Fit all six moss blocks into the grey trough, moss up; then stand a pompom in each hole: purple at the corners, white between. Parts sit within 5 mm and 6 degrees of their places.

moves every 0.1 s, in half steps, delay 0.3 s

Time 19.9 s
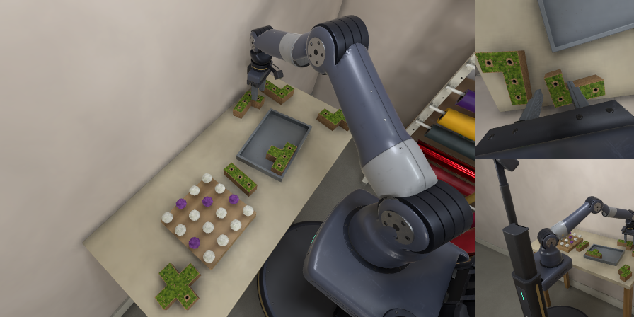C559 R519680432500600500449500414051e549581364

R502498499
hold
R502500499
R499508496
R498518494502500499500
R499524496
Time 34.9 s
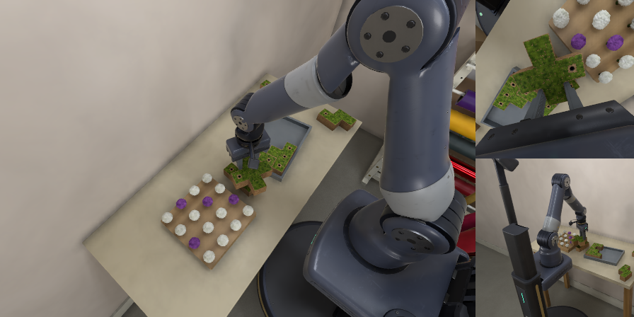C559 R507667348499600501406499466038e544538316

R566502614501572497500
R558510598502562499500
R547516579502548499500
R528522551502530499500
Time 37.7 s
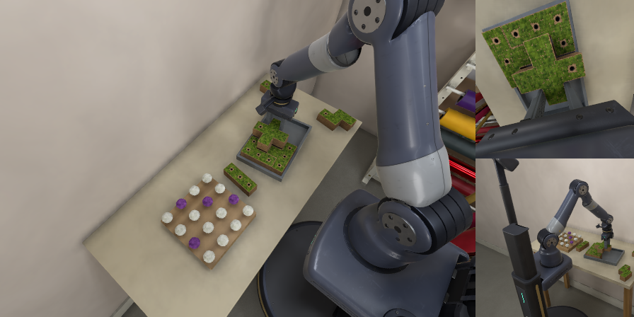C559 R531676388500600501414499551038e555549343

R502508499
R501508497
R499510498
R500510500
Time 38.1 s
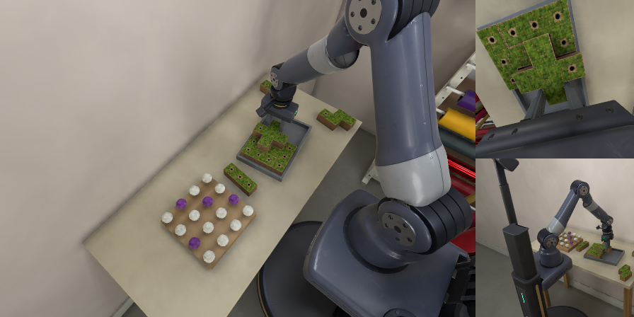C559 R532678388499600501414499552038e555550344

R502508499
R502508499
R501510497
R499510498
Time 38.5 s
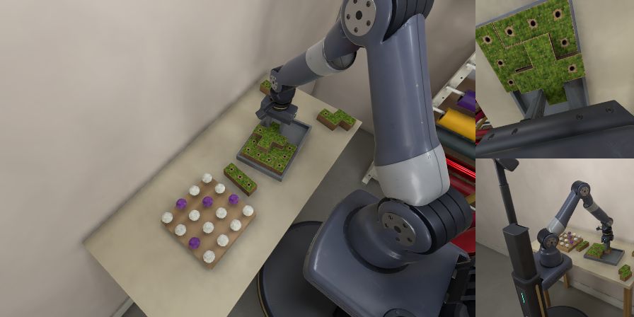C559 R531680388499600501414499551038e554551345

R499508496
R499508496
R501508497
R502506499
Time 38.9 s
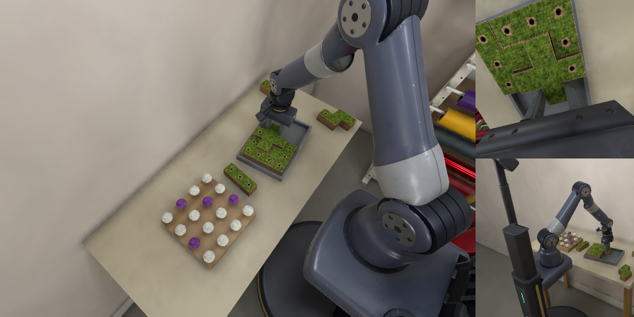C559 R531683388499600501414499552038e553553346

hold
hold
hold
R501500497500500500510
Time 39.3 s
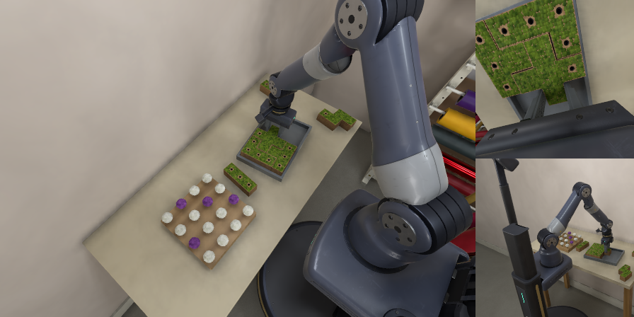C559 R531685388499600501414499551038e552554347

R501500497500500500507
hold
hold
hold
hold
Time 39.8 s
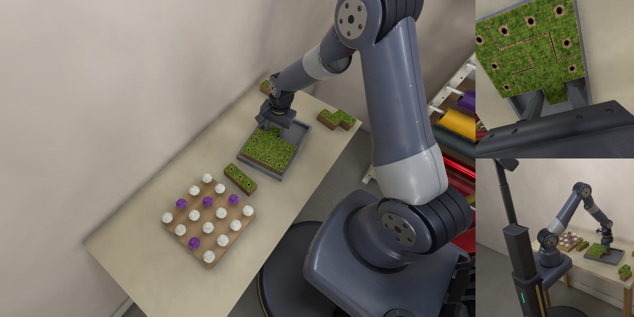C559 R531685387499600501414499551046e552554347

R500484500
R499470498498498501500
R493464488498490501500
R484466474500478500506
R470474454500462500500
R457484437500448500500
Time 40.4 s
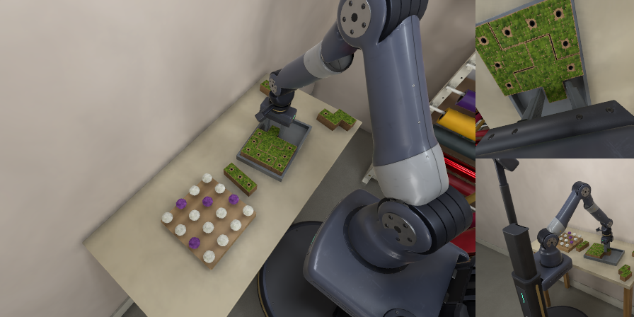C559 R531682387499600500414499551045e553552346

R448492425500436500500
R444496420500430500500
R444498419503430501500
R444500419501430502500
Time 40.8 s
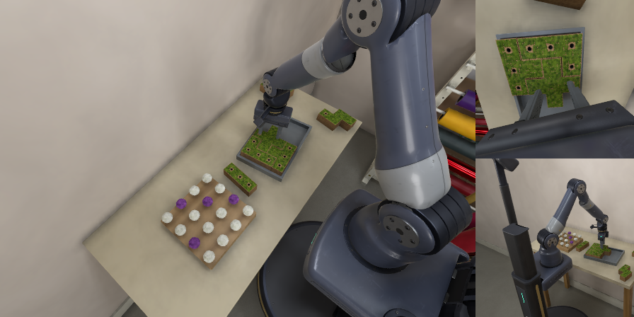C559 R524676378499600500403499526051e551547338

R444500420500430500500
R448502423500434500500
R456506433500442500500
R467510451498456501500
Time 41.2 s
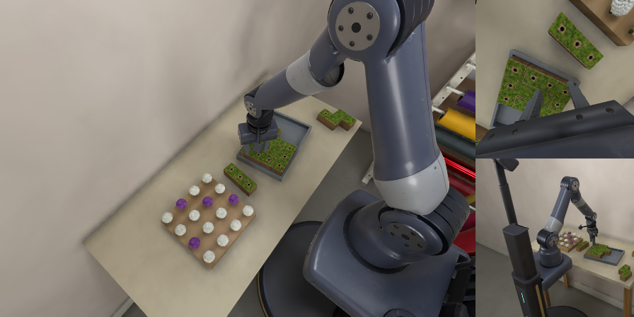C559 R512676361499600501404499473051e543545329

R477514468498472501500
R489516483501486502500
R497514493
R501508497
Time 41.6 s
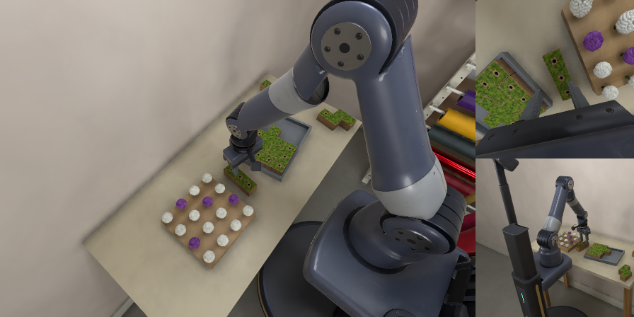C559 R502677346500600501424500435051e536545321

R501504502
hold
hold
hold
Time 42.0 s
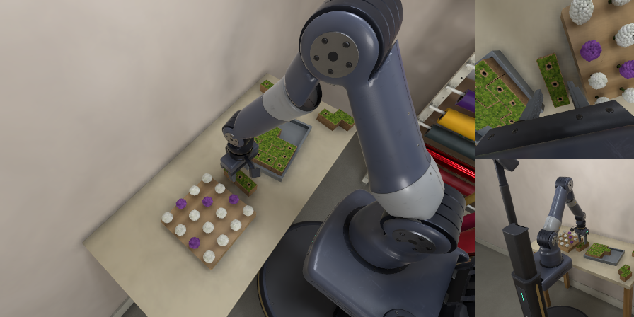C559 R500680344499600501429500430051e534547321

R499508498
R497520499498498501500
R497526499
R500526500
R500518500
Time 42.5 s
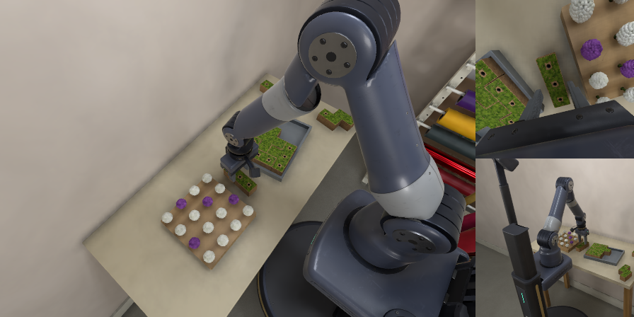C559 R500681344499600501429500430051e533548321

R502508499
R502502499
hold
R501498502500500500477
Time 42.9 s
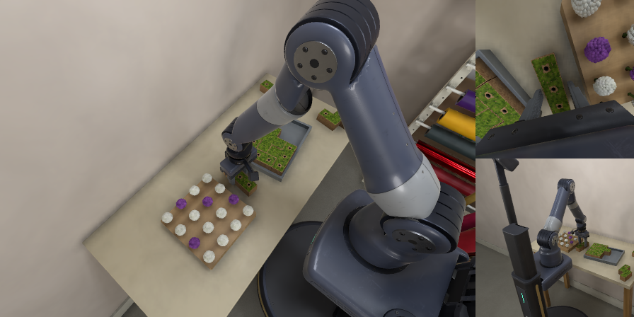C559 R499687344499600500429499429051e530552323

hold
hold
R502500499
hold
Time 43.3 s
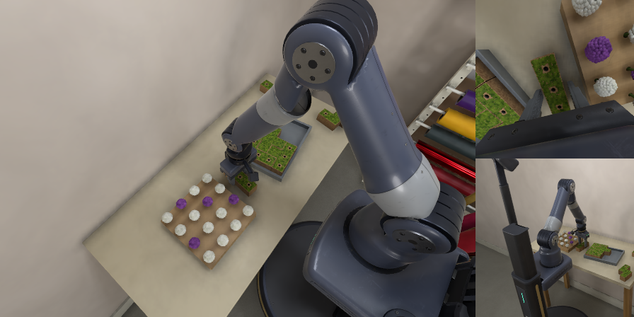C559 R499687344499600500429499429051e530552324

hold
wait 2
R502484499
R503464501
R508442510500506500500
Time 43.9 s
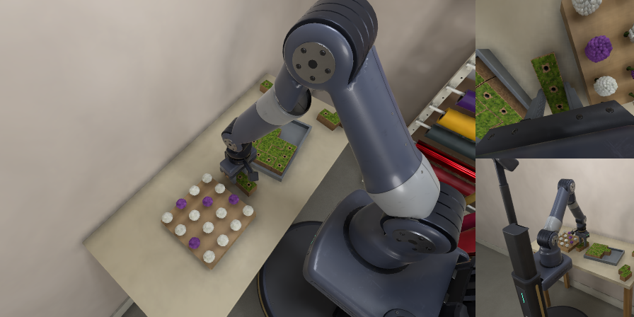C559 R499687344499600500429499429038e530552324

R515430524500516500500
R528436551500534500500
R540452579500550500500
R551472601500564500500
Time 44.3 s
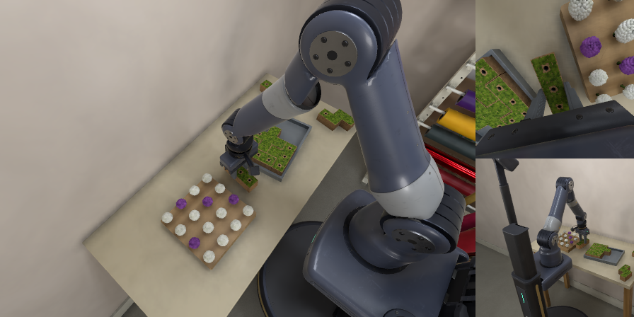C559 R500678346499600500427499432038e534547321

R555490612500570500500
R558500615499572498500
R559500617500574500500
R557500613502572499500
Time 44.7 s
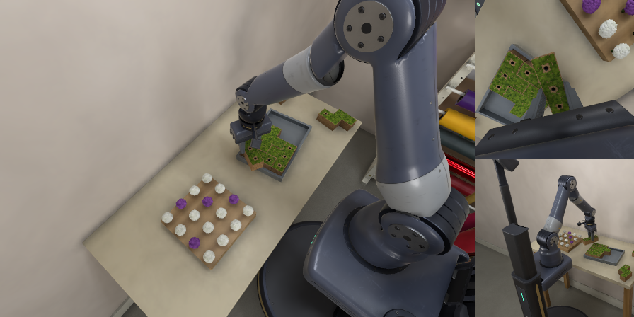C559 R509669364498600500406499466038e544542326

R557500611502570499500
R547506596500560500500
R537510576500548500500
R524516547502530499500
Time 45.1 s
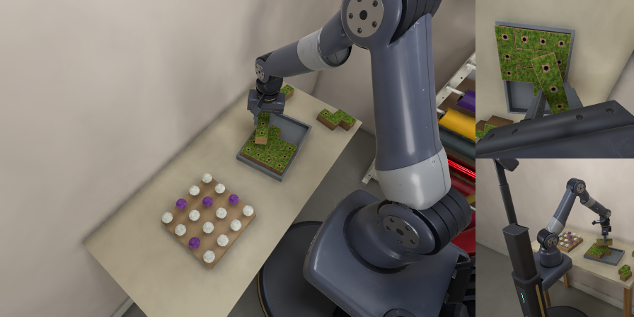C559 R522669389499600500402499521038e551547339

R513518523502516499500
R505514509
R503508501
hold
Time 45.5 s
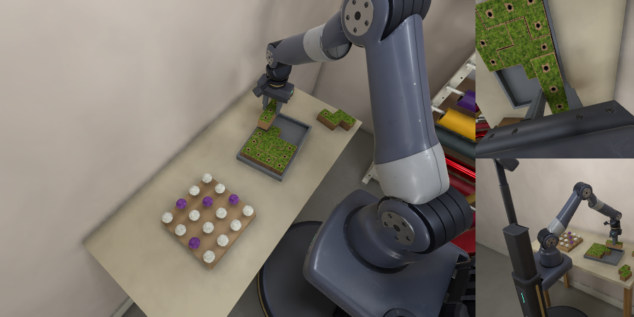C559 R529672403499600501413499550038e555553348

R499500498
hold
hold
hold
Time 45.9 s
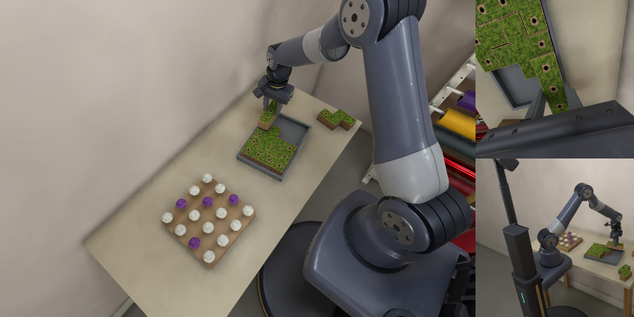C559 R529674404499600501414499551038e555555350

R502502499500502500500
R504506500499504503500
R504508500
R504508499498502501500
R501510497
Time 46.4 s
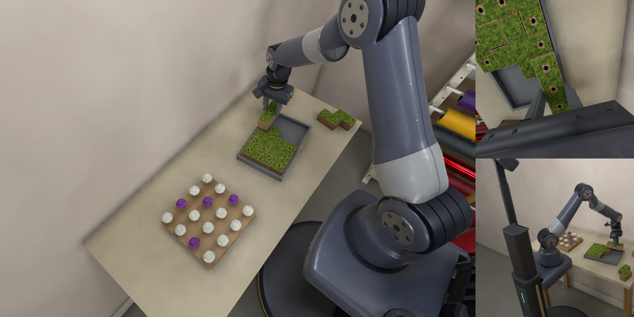C559 R529675404499600501415499552038e555555350

R501510497
R500510500
R500508500
R501508497
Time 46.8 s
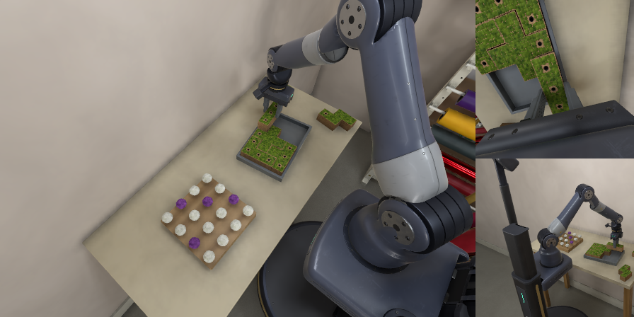C559 R530677404498600500415499553038e555557351

R501510497
R501510497
R502510499
R502498499
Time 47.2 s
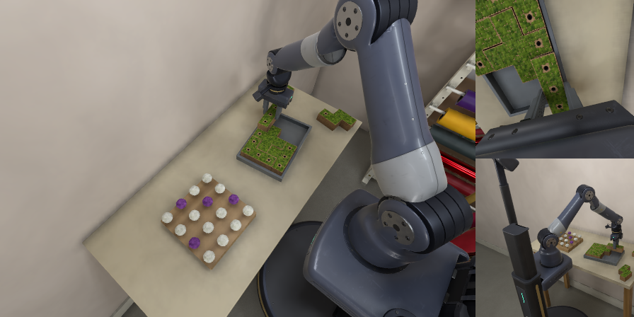C559 R530679404498600500415499553038e554558352

hold
hold
hold
hold
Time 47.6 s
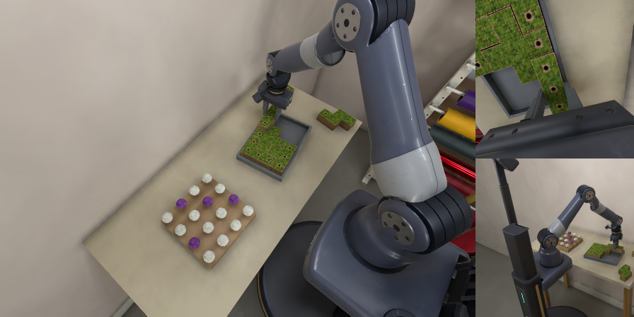C559 R530680404498600500415499553038e554559352

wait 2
R500502500
R502506499502498499500
R501510497
R501514497
R499516498
R502518499
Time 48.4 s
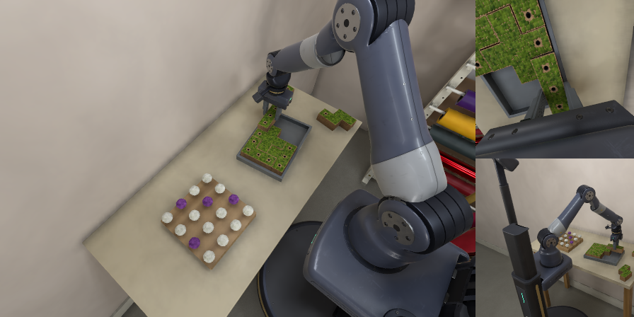C559 R530680404499600500415499553038e554559352

R503496501
hold
hold
hold
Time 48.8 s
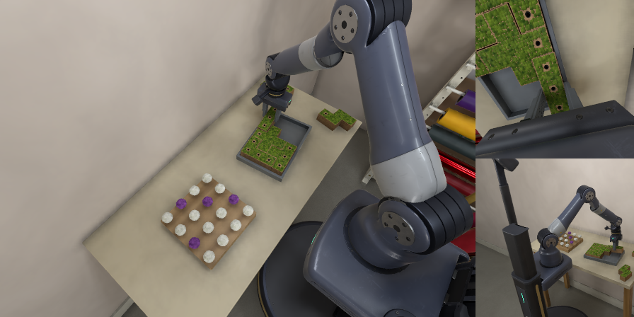C559 R529682404499600501415499552038e553560353

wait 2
R501500497496500501500
R501504497486498507500
R499508498482498509500
R502498499502500499500
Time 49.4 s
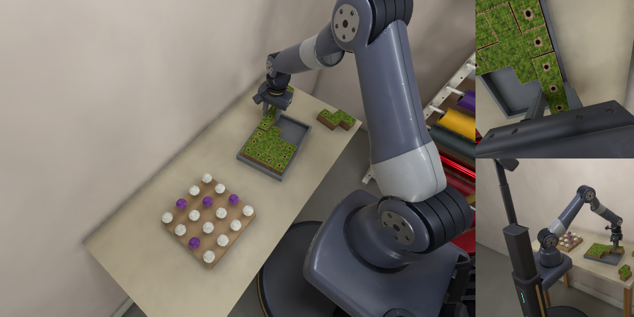C559 R530681404499600500415499552038e554559353

hold
hold
hold
hold
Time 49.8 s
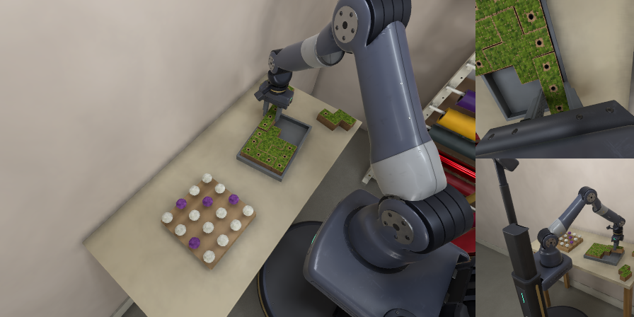C559 R530682404496600495415499552038e555561354

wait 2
R499502498495500504500
R497506499488498507500
R500508500489496506500
R500512500495498504500
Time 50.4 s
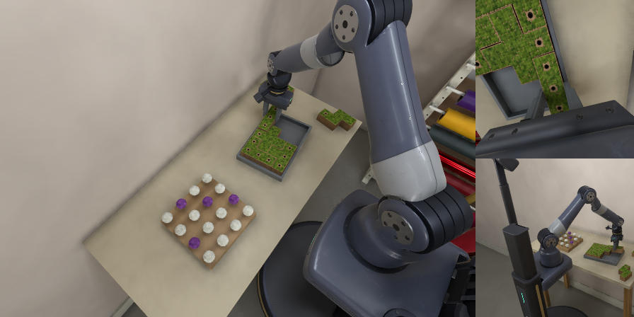C559 R530682404497600496415499552038e554560354

R500498500500500500500
hold
hold
hold
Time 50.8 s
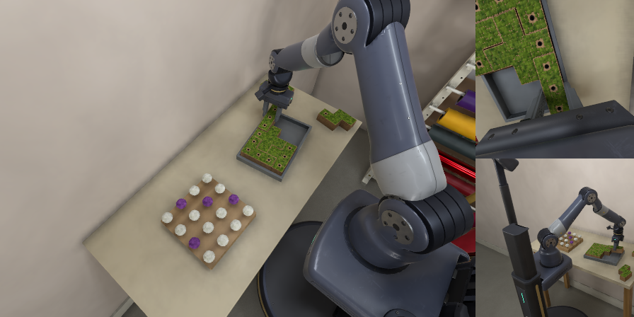C559 R529682404494599491414500551038e555562356

hold
hold
R501500497497498503500
R501504497
R502508499497498503500
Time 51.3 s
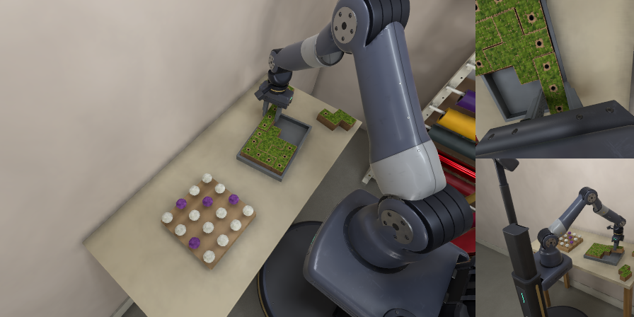C559 R529682404494599491414500551038e555562356

R502512499
R500500500500500500500
R502498499500500500500
R502498499
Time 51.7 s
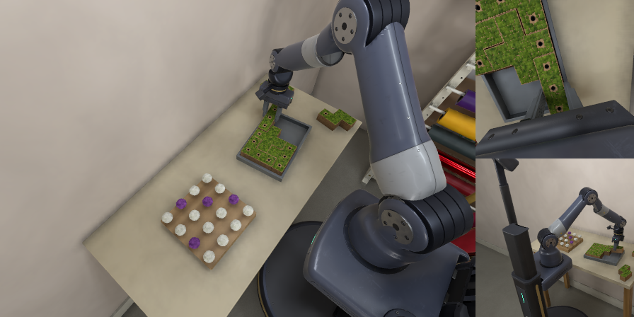C559 R529682404493599489414499550038e555563356

R502498499
hold
hold
hold
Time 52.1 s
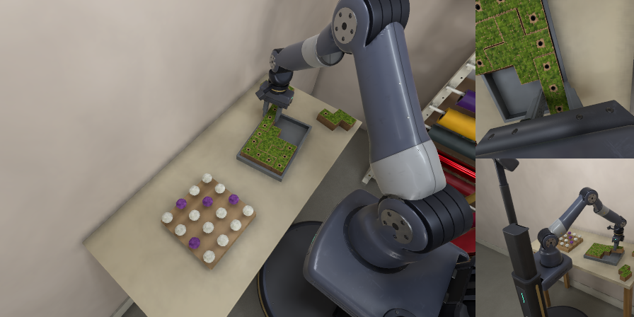C559 R529682404493599489414499550038e556563356

R501496497497500503500
R499490498492500507500
R499488498488500509500
R499488498488500509500
R499490496491500505500
R500496496
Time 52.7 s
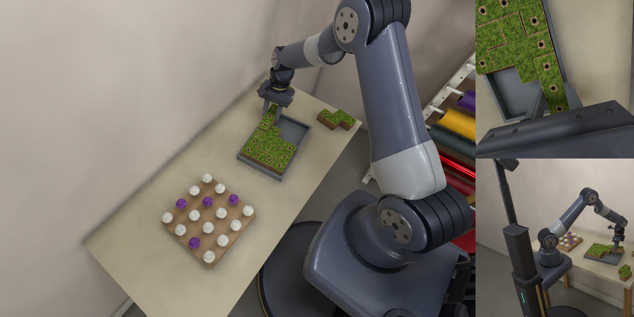C559 R529681404490598485414498550038e557563357

R500502496498500501500
R501506497
R499508498
R499510498
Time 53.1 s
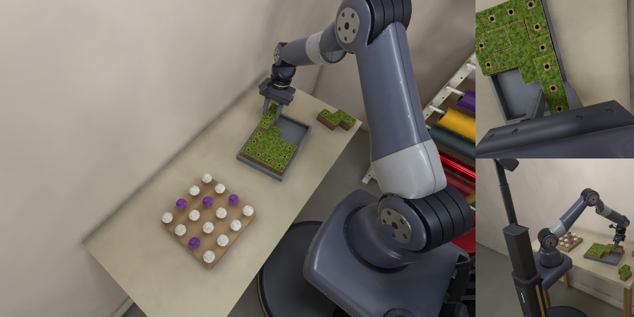C559 R529680403487597480414498550038e558564358

R502510499
R502510499
R502510499
R500510500
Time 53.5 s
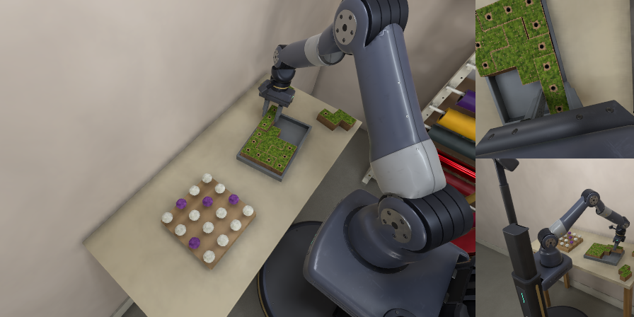C559 R529682403486597480414498550038e557565359

R500506500
hold
hold
R502498499500500500510
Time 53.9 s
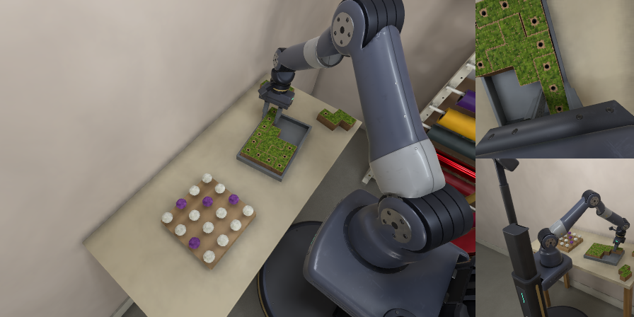C559 R529685403486597480414498551038e557567360

R502498499500500500507
hold
hold
hold
hold
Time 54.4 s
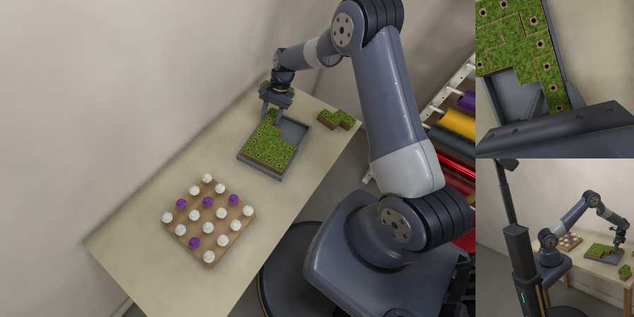C559 R529685403486597480414499551048e557567360

R502484499
R503468501502500499500
R511462517506502498500
R521464539507506495506
R536472572511514494500
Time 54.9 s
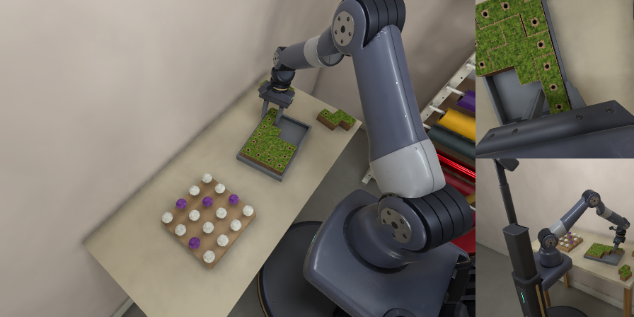C559 R529683404486597480414498551045e557566360

R549486595514518491500
R556496609515520488500
R556500609515520488500
R552506598515518488500
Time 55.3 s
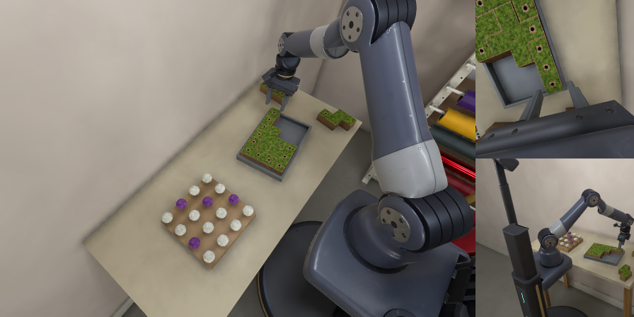C559 R535676415489599487418498557051e560564359

R542510578513514489500
R528516551508510493500
R514520525
R505516509504502499500
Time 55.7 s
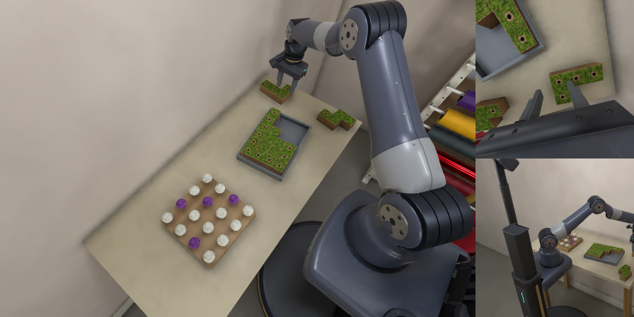C559 R547677438497600498426499567051e565574366

R501508502
R499502498
R501502497
R501500497
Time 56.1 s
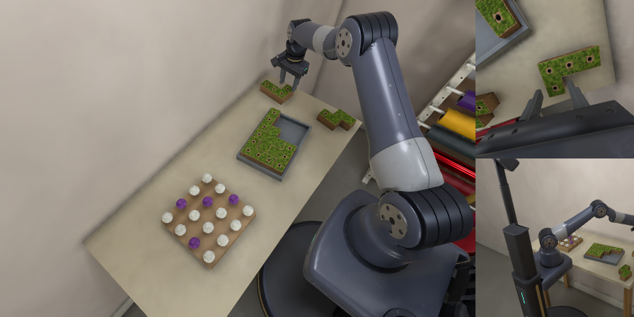C559 R549680443500600501429499570051e566581370

hold
hold
R499506498
R501516497
R501524497
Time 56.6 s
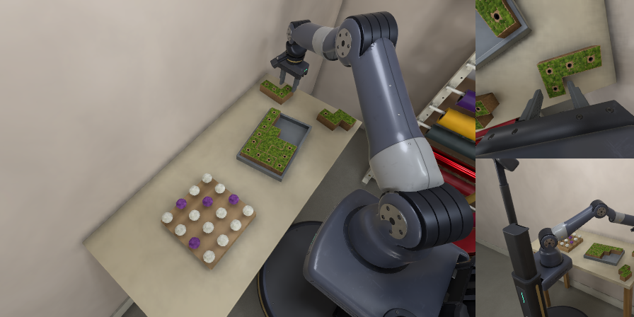C559 R550681443500600501429499570051e566581370

R501526497
R501518497
R501508497
R501500497500500500500
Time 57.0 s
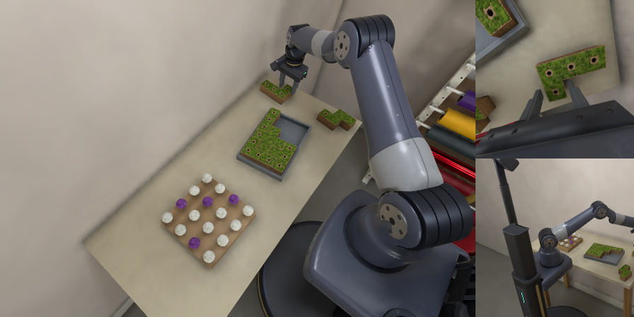C559 R550685443500600501429499570051e565583371

hold
R500498500
R500498500500500500477
hold
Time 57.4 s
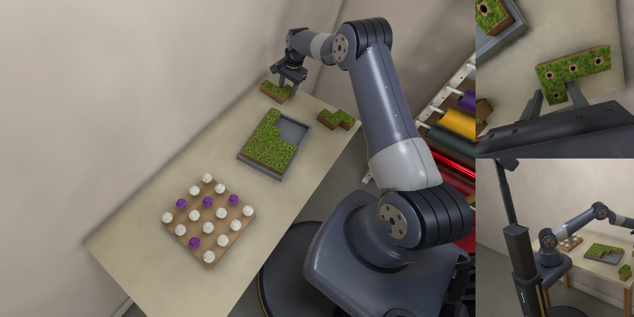C559 R550687443500600501429499570051e565585371

hold
hold
hold
hold
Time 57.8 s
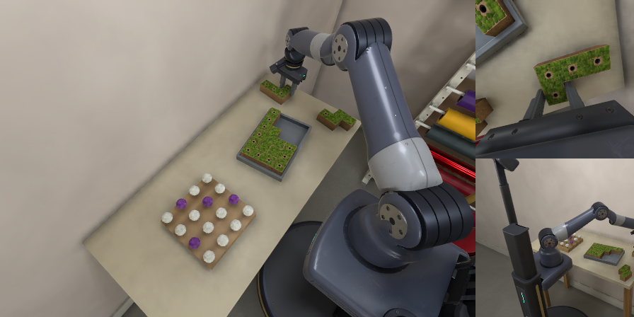C559 R549687443500600501429499570039e565585371

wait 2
R501482497
R500462496500498500500
R501444487500488500500
R502438476500474500500
R504444460500454500500
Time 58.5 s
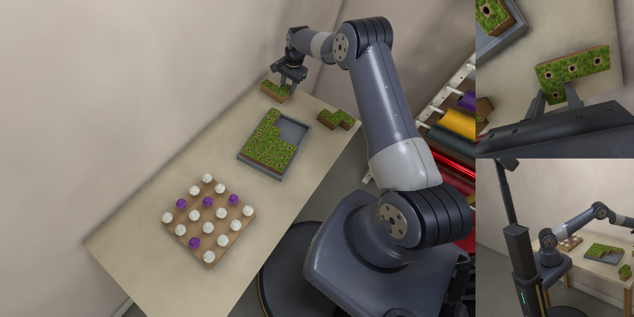C559 R550685443500600501429499570038e565584371

R505458445500436500500
R504474437500428500500
R505484434500424500500
R506492436500424500500
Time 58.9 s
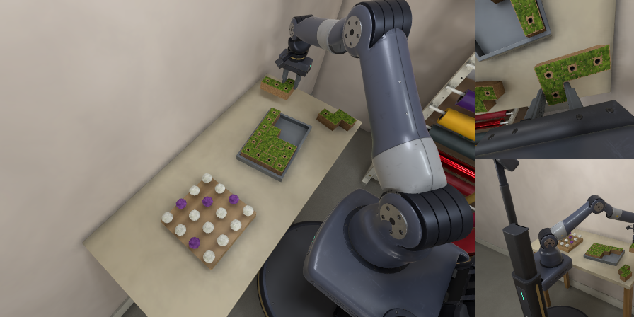C559 R550673437500600501413499549038e566573366

R506496436500424500500
R505498434499422498500
R506498436499422498500
R506500436500424500500
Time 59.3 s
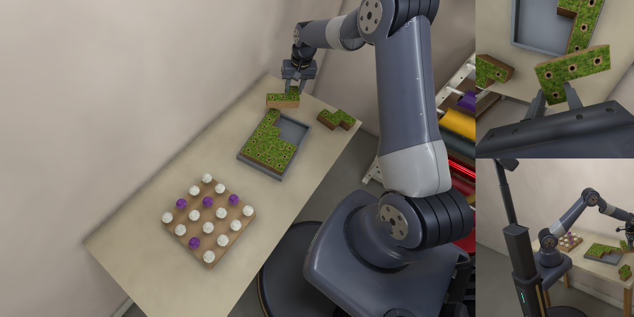C559 R551671423499600502400499493038e567560358

R505502438500426500500
R504502443500434500500
R504504454499446498500
R504508471497464499500
